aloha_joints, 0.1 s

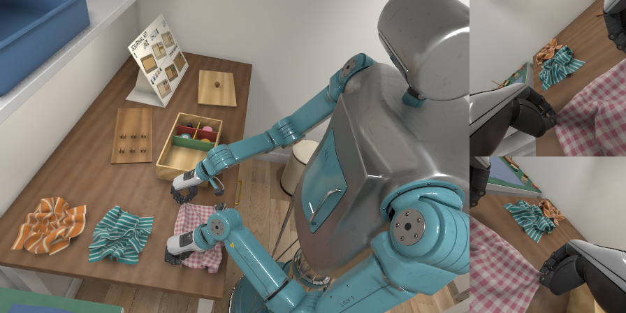R joints 25 14 -44 91 2 -68 41, 481 -90 38, -1 0 -100, 100 9 -1, 0, tips 15 42 122, 22 55 124, 4 54 123. L joints 18 13 -42 97 -11 -78 56, 449 110 38, -1 0 -100, -98 -21 1, 0, tips 17 -44 122, 22 -56 125, 4 -53 123. Torso joints 401. Base. Camera 377 501 853, -4 -72 -70, -99 -8 14
[0.312, 0.224, -0.737, 1.701, -0.184, -1.366, 0.977, 0.00, 0.017, -0.044, 0.122, 0.022, -0.056, 0.125, 0.004, -0.053, 0.123, 0.428, 0.252, -0.772, 1.585, 0.028, -1.183, 0.719, 0.00, 0.015, 0.042, 0.122, 0.022, 0.055, 0.124, 0.004, 0.054, 0.123, 0.401, 0.000, 0.000, 0.000]

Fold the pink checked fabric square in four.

[0.338, 0.237, -0.723, 1.761, -0.136, -1.416, 0.919, 0.00, 0.018, -0.062, 0.114, 0.020, -0.042, 0.118, 0.004, -0.049, 0.121, 0.434, 0.257, -0.755, 1.666, 0.033, -1.272, 0.720, 0.00, 0.018, 0.059, 0.114, 0.020, 0.041, 0.118, 0.004, 0.050, 0.121, 0.401, 0.000, 0.000, 0.000]
